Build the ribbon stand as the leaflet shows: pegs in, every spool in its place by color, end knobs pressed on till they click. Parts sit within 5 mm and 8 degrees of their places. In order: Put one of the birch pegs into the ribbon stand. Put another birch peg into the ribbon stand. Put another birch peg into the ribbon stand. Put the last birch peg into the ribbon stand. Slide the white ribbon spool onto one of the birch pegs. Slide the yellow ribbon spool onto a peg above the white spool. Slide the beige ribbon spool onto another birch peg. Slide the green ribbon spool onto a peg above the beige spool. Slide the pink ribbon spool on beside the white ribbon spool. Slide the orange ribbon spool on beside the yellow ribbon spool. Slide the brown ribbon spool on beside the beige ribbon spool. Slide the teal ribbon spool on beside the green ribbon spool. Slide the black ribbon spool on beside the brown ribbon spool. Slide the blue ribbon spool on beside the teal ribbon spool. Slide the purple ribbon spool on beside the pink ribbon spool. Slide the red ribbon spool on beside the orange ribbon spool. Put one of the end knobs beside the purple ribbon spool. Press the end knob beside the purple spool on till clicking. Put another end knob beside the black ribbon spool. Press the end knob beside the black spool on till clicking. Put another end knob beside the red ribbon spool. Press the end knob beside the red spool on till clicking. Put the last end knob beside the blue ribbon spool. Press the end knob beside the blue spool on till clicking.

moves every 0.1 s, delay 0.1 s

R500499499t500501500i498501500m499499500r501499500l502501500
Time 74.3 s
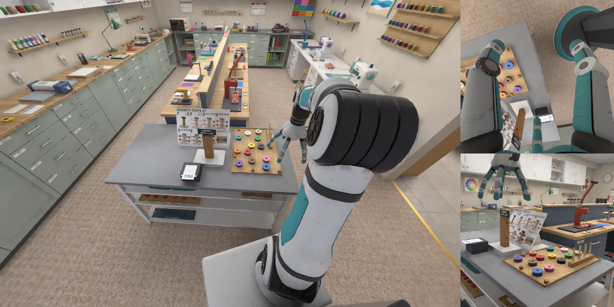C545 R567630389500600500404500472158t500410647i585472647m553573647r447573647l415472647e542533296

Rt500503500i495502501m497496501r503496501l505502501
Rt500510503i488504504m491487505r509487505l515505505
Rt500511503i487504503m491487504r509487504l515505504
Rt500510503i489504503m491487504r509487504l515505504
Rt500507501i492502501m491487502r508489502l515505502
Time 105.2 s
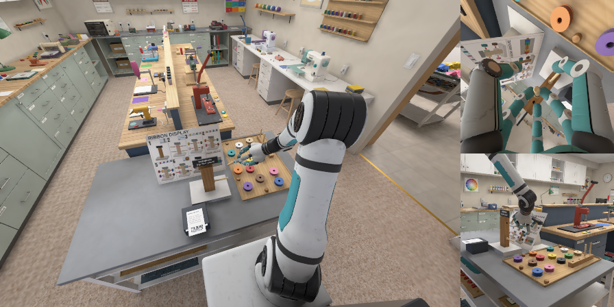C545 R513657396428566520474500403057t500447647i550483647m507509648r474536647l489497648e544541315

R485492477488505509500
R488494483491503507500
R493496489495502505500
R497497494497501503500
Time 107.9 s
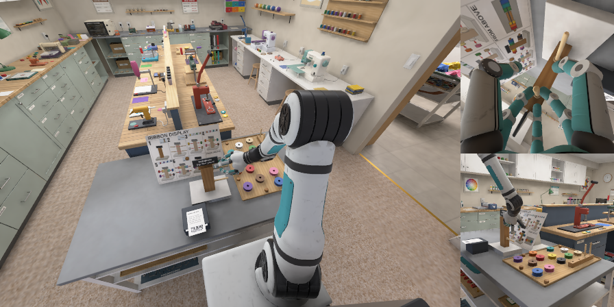C545 R490659386422561517463479409056t500447647i550483647m507509647r474536647l489496648e537540314

Rm502502500l497499500
hold
Rm501503500
Rm501503500l497499500
Rm501503500l497499500
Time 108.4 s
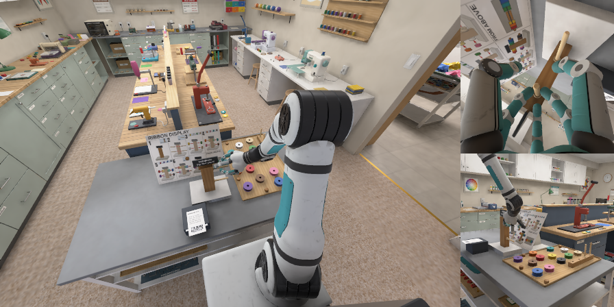C545 R489659386422561517464479409058t500447647i550483647m508510647r474536647l487495648e537540314

Rm502502500
Rm502502500l497500500
Rm502502500
Rm501502500
Rl500500499
Rl500500499
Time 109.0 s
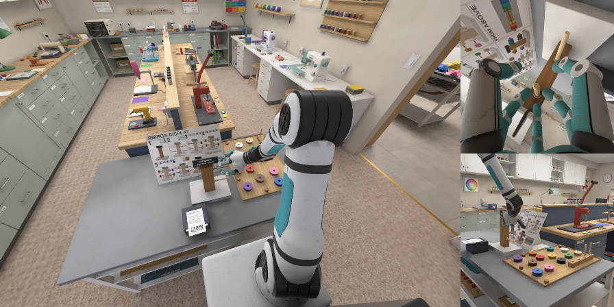C545 R489659386422561517464479409061t500447647i550483647m511515647r474536647l483495647e537540314

hold
R502498499
R507493497
R513488495
R517486497500502502500
R518486500499504504500
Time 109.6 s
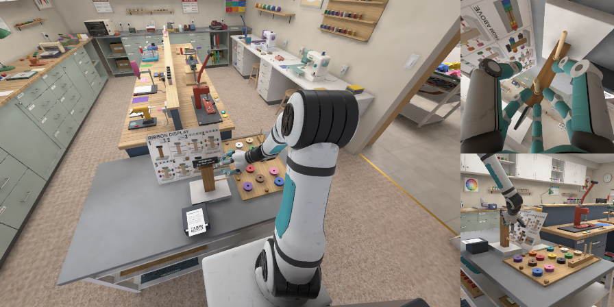C545 R492657385422561517463479409061t500447647i550483647m511515647r474536647l483495646e538539311

R517487506497508508500
R516487512495511511500
R514488516495512512500
R511489518495512512500
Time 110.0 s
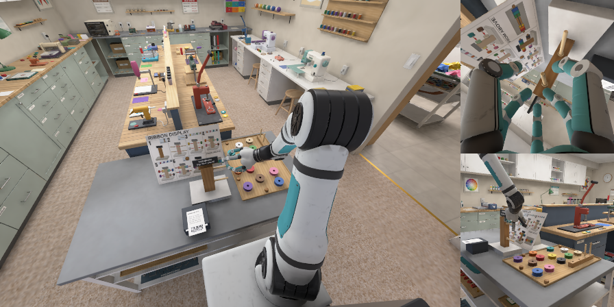C545 R499651388418553524456471415061t500447647i550483647m511515647r474536647l483495646e541538310

R508489519495512513500
R507490519495513513500
R506491519495513513500
R504491519495512514500
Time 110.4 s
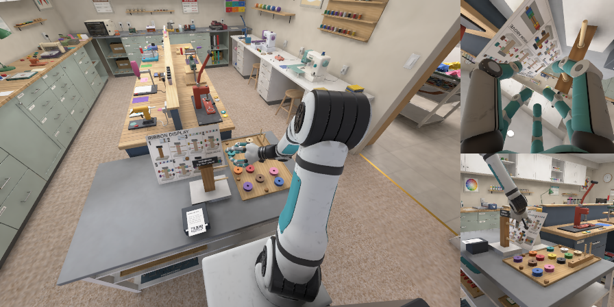C545 R503646397415539536448455427061t500447647i550483647m511515647r474536647l483495646e544540314

R504492520495512514500
R504493520495512514500
R504493519495512514500
R504493519495512514500
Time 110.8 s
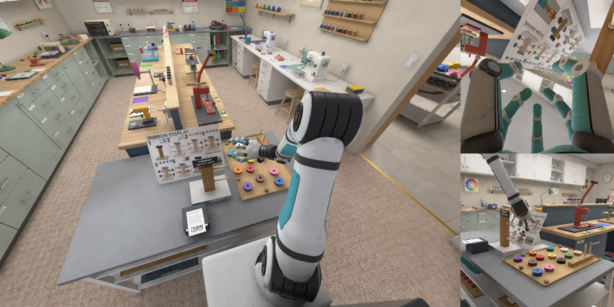C545 R505642407416525549447439441061t500447647i550483647m511515647r474536647l483495646e545543319

R504493519495511514500
R504494520495511514500
R504495520496512514500
R504495519496512514500
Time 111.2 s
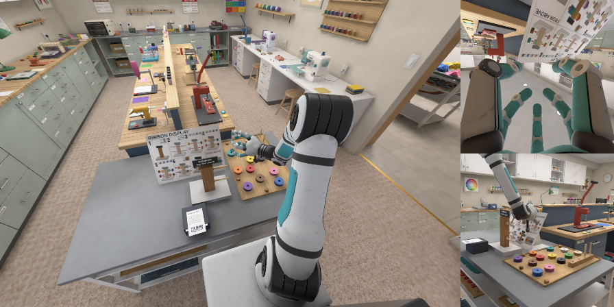C545 R507639416422512561453424455061t500447647i550483647m511515647r474536647l483495646e545546323

R505495519495511515500
R505495520496511515500
R505496519496511515500
R506496519496511515500
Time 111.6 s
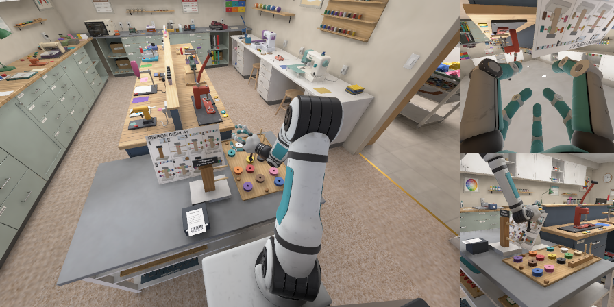C545 R509637426432500573465412468061t500447647i550483647m511515647r474536647l483495646e544550328

R506497518496511515500
R506497518497510515500
R507498518497510515500
R507498518497511516500
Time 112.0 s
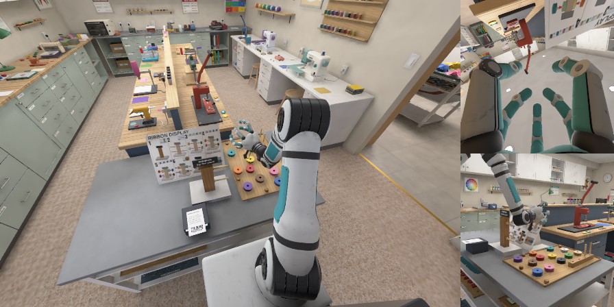C545 R511636434443492582480405477061t500447647i550483647m511515647r474536647l483495646e541553332

R508499517497511516500
R507499517497510515500
R508500516497510515500
R508500515498510516500
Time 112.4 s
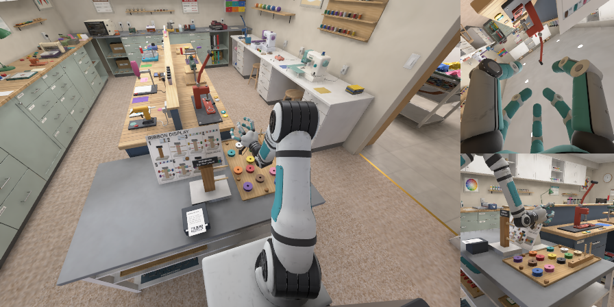C545 R515636443462484591502401484061t500447647i550483647m511515647r474536647l483495646e538557336

R509501515498510516500
R508501515498510516500
R509501514498510516500
R509502513499510516500
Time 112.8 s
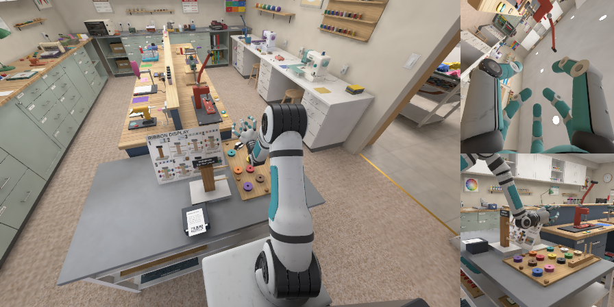C545 R520636451480480596524404485061t500447647i550483647m511515647r474536647l483495646e534560339

R509503512499510516500
R509503512499510517500
R509503511500510517500
R509504511500509516500
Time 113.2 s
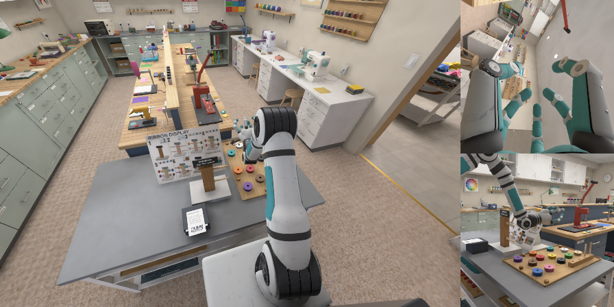C545 R524637457499479598545412481061t500447647i550483647m511515647r474536647l483495646e530564342

R510505510500509516500
R509504510500509516500
R509505509500509516500
R510506508501510517500
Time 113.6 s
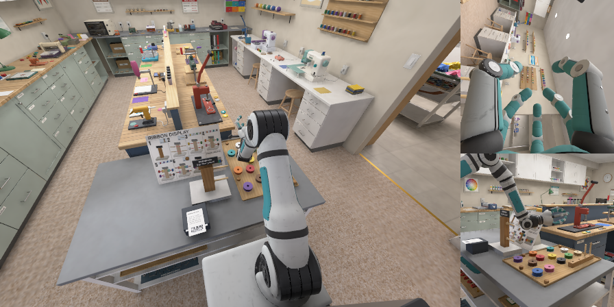C545 R528640461515480597560424475061t500447647i550483647m511515647r474536647l483495646e526568344

R509507507501510517500
R509507507501509516500
R510506507501509516500
R510507506502509517500
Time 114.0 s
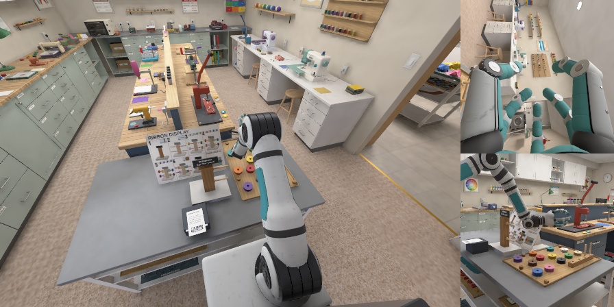C545 R533643465535486593574443463061t500447647i550483647m511515647r474536647l483495646e522571346

R509507506502509517500
R509508506502509516500
R509508505502509516500
R509508504503509516500
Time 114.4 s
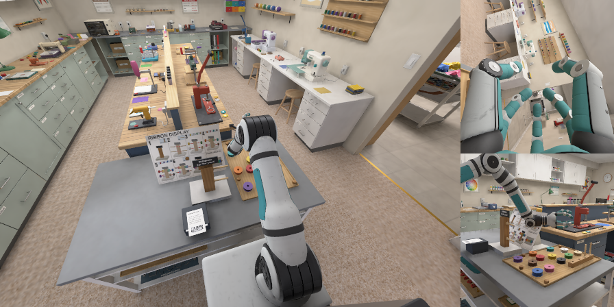C545 R537647468550494586580464451061t500447647i550483647m511515647r474536647l483495646e520575348

R509509504503509517500
R509510504503508517500
R509509504503508516500
R509509503503509516500
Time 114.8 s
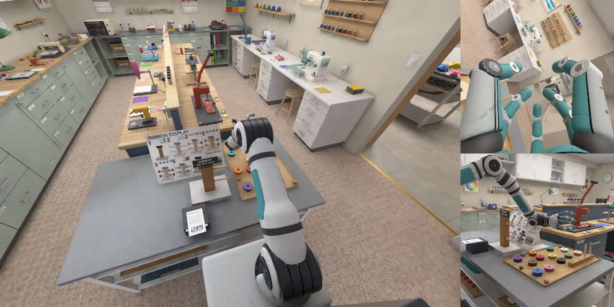C545 R541652470561504579579487440061t500447647i550483647m511515647r474536647l483495646e519578349

R509510503503509516500
R508510503504509516500
R509510503504509516500
R508509502503508515500
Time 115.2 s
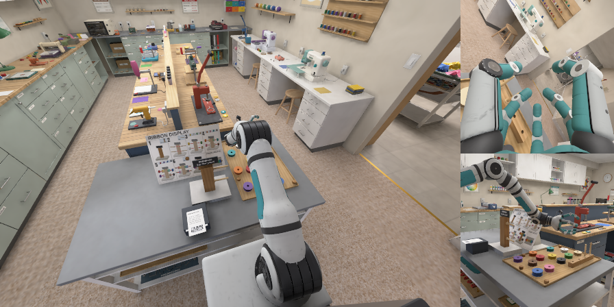C545 R545657472568515572572506430061t500447647i550483647m511515647r474536647l483495646e519582351

R505505501502505510500
hold
R501500499
hold
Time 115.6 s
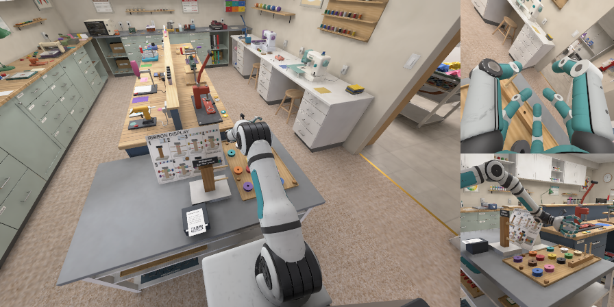C545 R547660473572524566562521424061t500447647i550483647m511515647r474536647l483495646e519583352

hold
hold
R504504500502503507500
R507509502504507513500
R509511503504509516500
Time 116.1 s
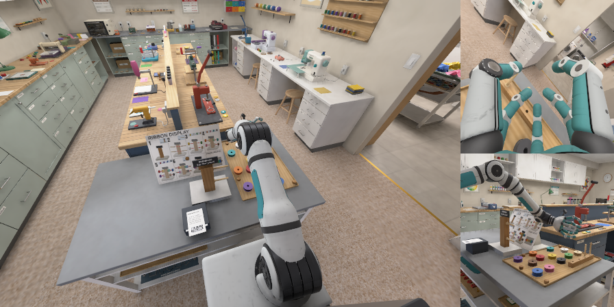C545 R548662473572528564558527423061t500447647i550483647m511515647r474536647l483495646e520584352

R508511503504509516500
R508511502505509516500
R508512502505509516500
R507511502505509516500
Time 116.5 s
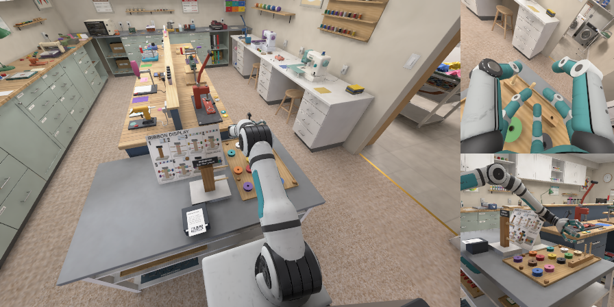C545 R551668474572541556538544419061t500447647i550483647m511515647r474536647l483495646e521587354

R507512502505509516500
R508512502505509516500
R508511502504509515500
R506511502504509515500
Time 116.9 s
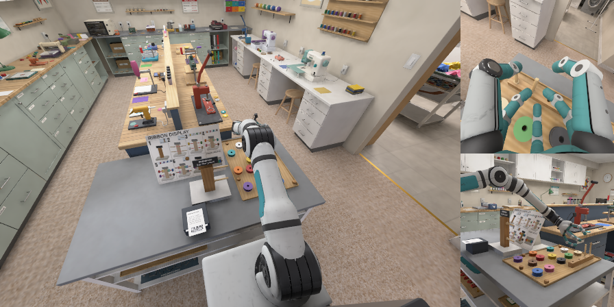C545 R554674475568554550514557419061t500447647i550483647m511515647r474536647l483495646e524590355

R506510502504508514500
R505506502504506510500
R503504501502503506500
R502502499501502503500
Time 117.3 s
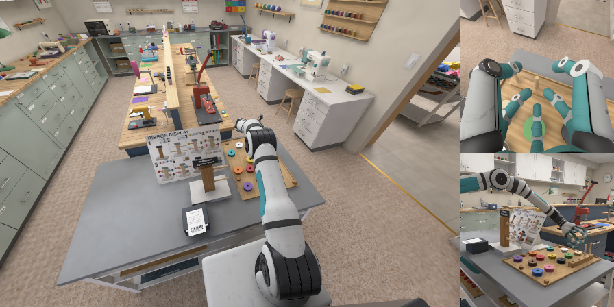C545 R556678476563563546495562422061t500447647i550483647m511515647r474536647l483495646e526593356

R501501499501501502500
R501500499
hold
hold
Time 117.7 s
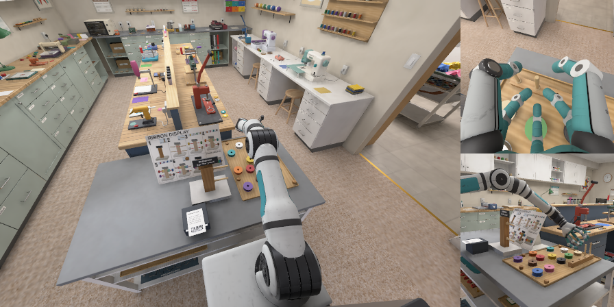C545 R556679477562564546493562422061t500447647i550483647m511515647r474536647l483495646e527594357

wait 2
R504505502
R508511504
R511514506499500500500
R511513507
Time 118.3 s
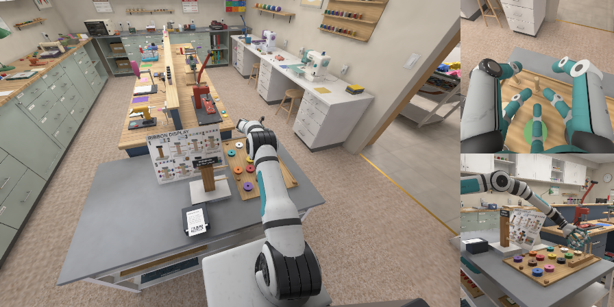C545 R558682478562564546493562422061t500447647i550483647m511515647r474536647l483495646e528597358

R509512506
R506508504
R504503501
R502501499
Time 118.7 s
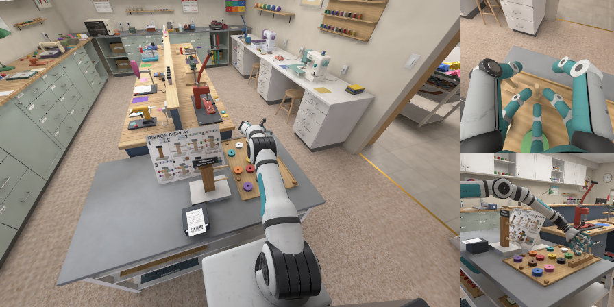C545 R562687481562565545493562422061t500447647i550483647m511515647r474536647l483495646e530605359

hold
R500499499
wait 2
Rm498498500l503501500
hold
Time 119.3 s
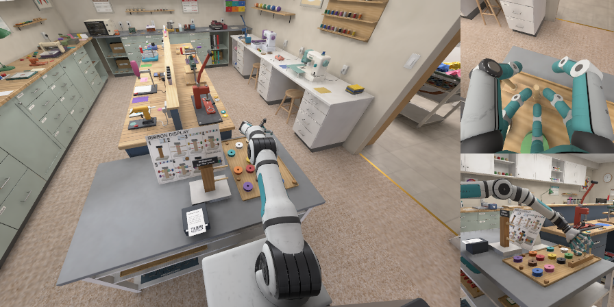C545 R562688481562565545493562422061t500447647i550483647m511515647r474536647l483495646e530605359

Rm498498500
Rm498497500l503501500
Rl503501500
Rm498497500l503501500
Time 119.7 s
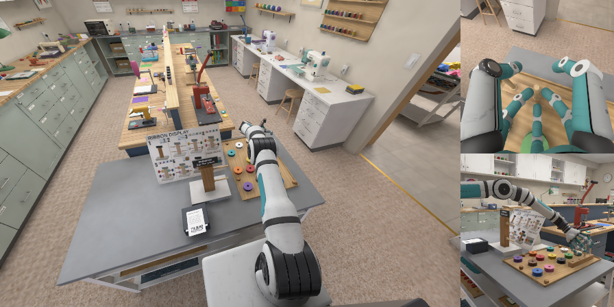C545 R562688481562565545493562422059t500447647i550483647m509512647r474536647l486496647e530605359

Rl503501500
Rm498497500l503501500
Rm498497499
Rm498497499l503501500
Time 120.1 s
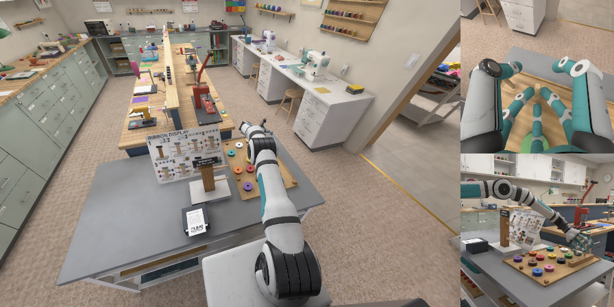C545 R562688481562565545493562422058t500447647i550483647m508510648r474536647l488496647e530605359

Rm497496498
Rm496495497l505502498
R500498499l505503497
R500493499m496496497l503504498
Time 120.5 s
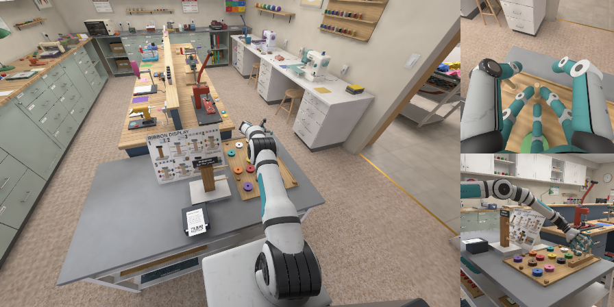C545 R562688481562565545493562422057t500447647i550483647m507509648r474536647l489495648e530605359

R501486499m495496497
R501479499
R501477499
R500479499
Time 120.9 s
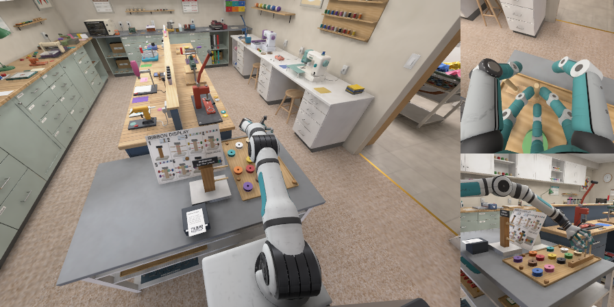C545 R562681481562564545493562422056t500447647i550483647m506509647r474536647l488496648e530601359

R500484498
R500492498
hold
hold
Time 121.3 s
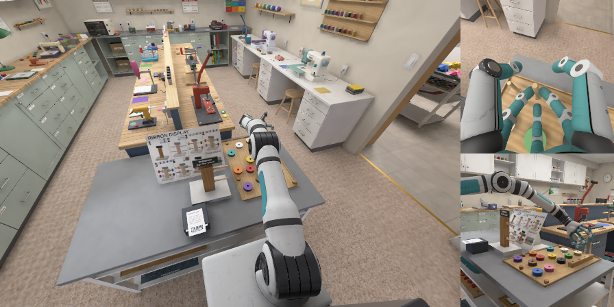C545 R562676481562565545493562422056t500447647i550483647m506509647r474536647l488496648e530597358

R497490498499500499500
R492481495498499498500
R481475491496497496500
R472473486494495494500
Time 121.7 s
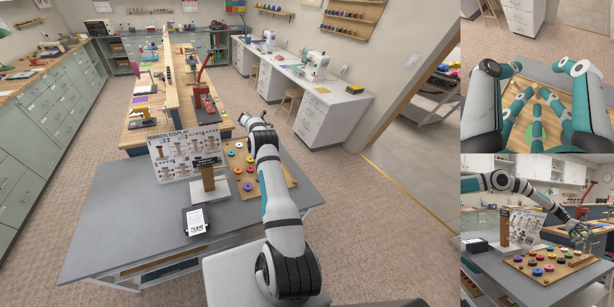C545 R559671479562564544495560420056t500447647i550483647m506509647r474536647l488496648e529595357

R463471482493494493500
R461470479491494492500
R460471478491493492500
R460473477491493492500
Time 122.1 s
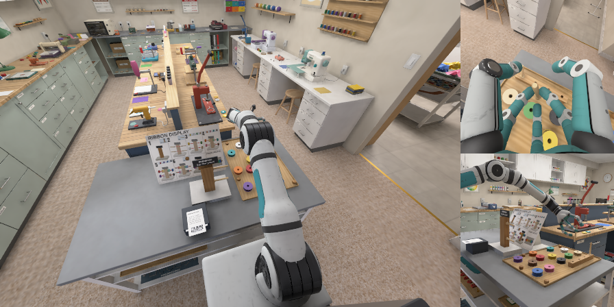C545 R543659472565562543510550414056t500447647i550483647m506509647r474536647l488496648e522583352

R460474475491493491500
R460475475491492491500
R460475474492492492500
R460476473492492492500
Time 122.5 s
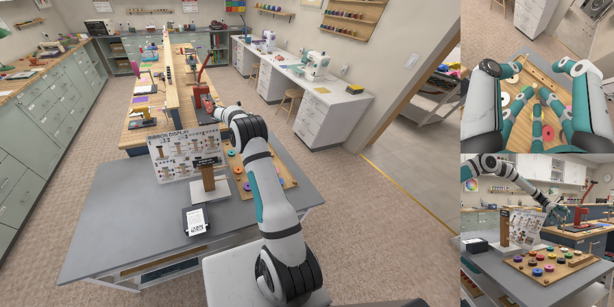C545 R525648462568559544526536411056t500447647i550483647m506509647r474536647l488496649e513573345

R460477472492492491500
R460479472492492491500
R460481471491491492500
R460483470491490492500
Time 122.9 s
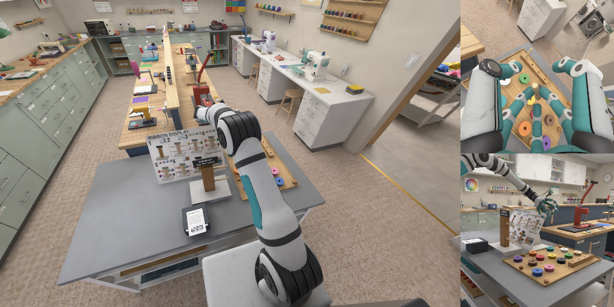C545 R507638450570555546542521412056t500447647i550483647m506509647r474536647l488496649e506566337

R459487470492490491500
R458493470491489491500
R457501471491488491500
R458506472491488490500
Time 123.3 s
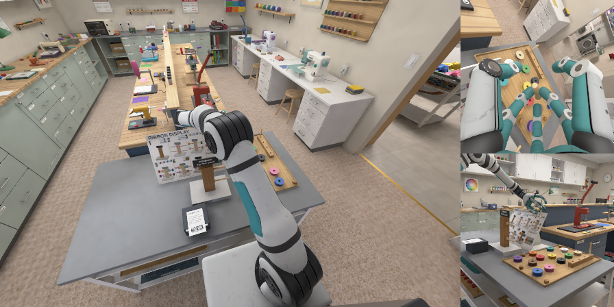C545 R488634437569552551558503419056t500447647i550483647m506509647r474536647l488496649e499561329

R458512473490488490500
R459515474490487491500
R460518474491487492500
R462520473491487492500
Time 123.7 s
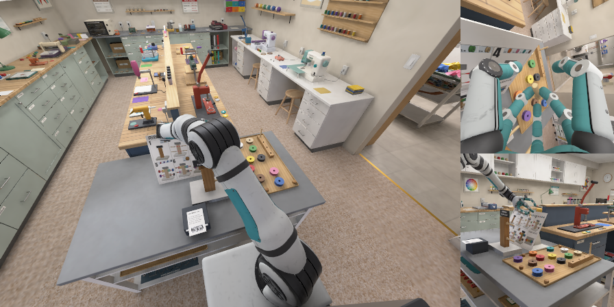C545 R469640426566550557572482433056t500447647i550483647m506509647r474536647l488496649e491562323

R463521473491487491500
R464521472491487491500
R466522471491487491500
R469522469491487491500
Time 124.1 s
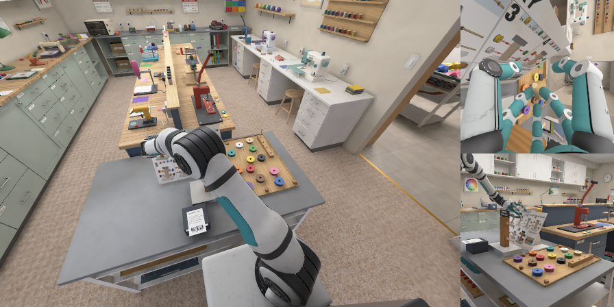C545 R454648415561549562579466449056t500447647i550483647m506509647r474536647l488496649e483566319

R472522467491487491500
R475521465491487491500
R480520463490488491500
R484519461490488490500
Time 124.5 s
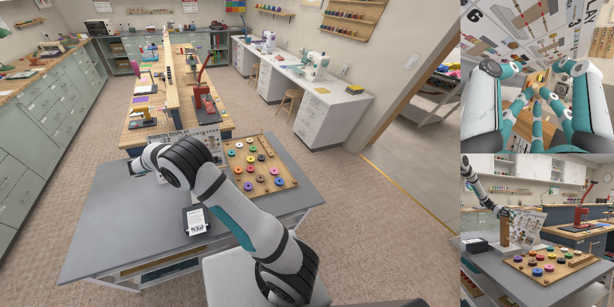C545 R439660400555550567580446474056t500447647i550483647m506509647r474536647l488496649e476568313

R489518460491489489500
R494518460491489489500
R500518460490489489500
R505517459490490488500
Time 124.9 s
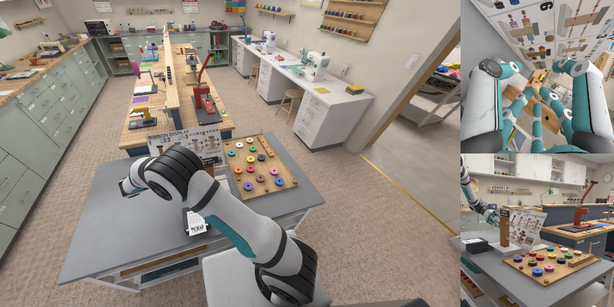C545 R435668382551550569572431496056t500447647i550483647m506509647r474536647l488496649e471568306

R509516461491491488500
R511514465492492490500
R510510475493495492500
R507505484496497495500
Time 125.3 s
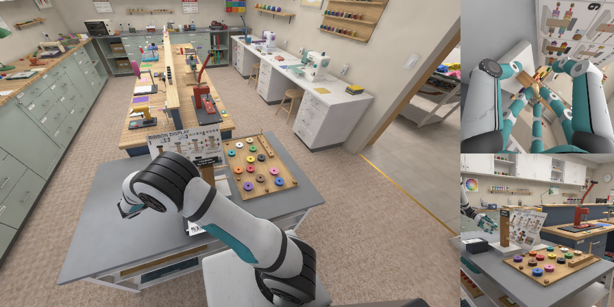C545 R438675367550551570559421515056t500447647i550483647m506509647r474536647l488496649e470567299

R504503491498498497500
R503501495
hold
R501499499
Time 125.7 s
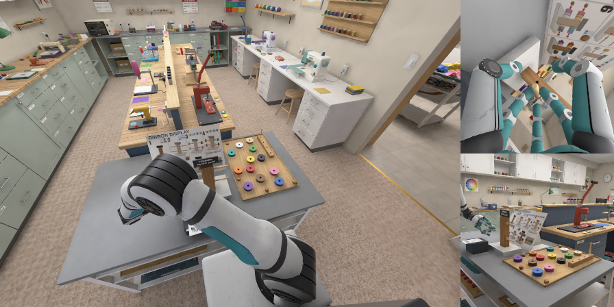C545 R439677363551551570555419519056t500447647i550483647m506509647r474536647l488496649e469566297

R501499499
R501499499499500500500
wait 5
R502498500
hold
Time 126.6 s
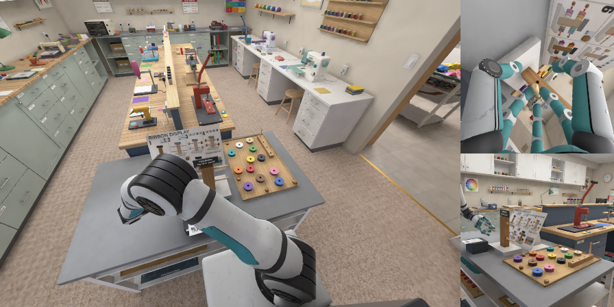C545 R439677363551551569555419519056t500447647i550483647m506509647r474536647l488496649e469566297

R502499499
hold
hold
R500500506500501501500
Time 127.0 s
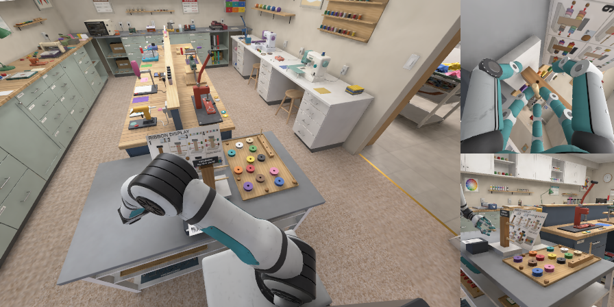C545 R440677363551551569555419519056t500447647i550483647m506509647r474536647l488496649e469566297

R500504514500501503500
R502513520499502506500
R505519522498503508500
R508515517499502506500
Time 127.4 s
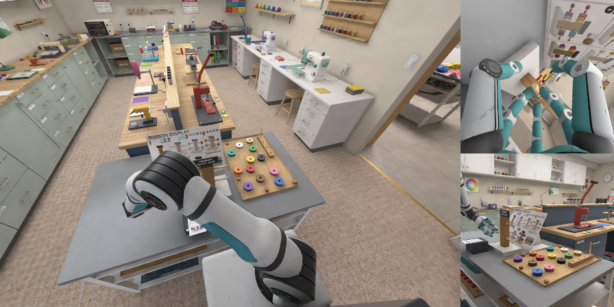C545 R440680369550554568559422519056t500447647i550483647m506509647r474536647l488496649e469568301

R512507510500501503500
R514501504
R514499502
R515499503
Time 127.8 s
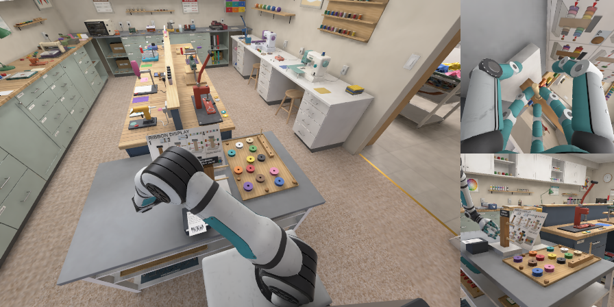C545 R444685374548558566564425518056t500447647i550483647m506509647r474536647l488496649e471568305

R515499504
R515499503
R513499502
R508499501
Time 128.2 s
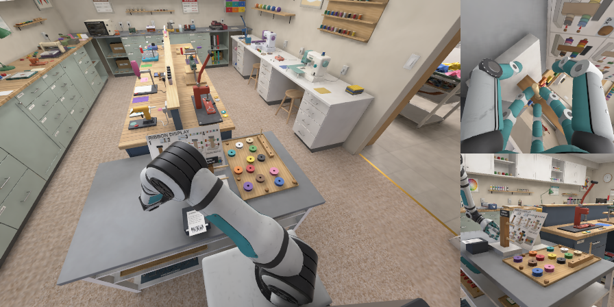C545 R450685375548558566564425518056t500447647i550483647m506509647r474536647l488496649e473566306

R504499500
hold
R502499500
hold
hold
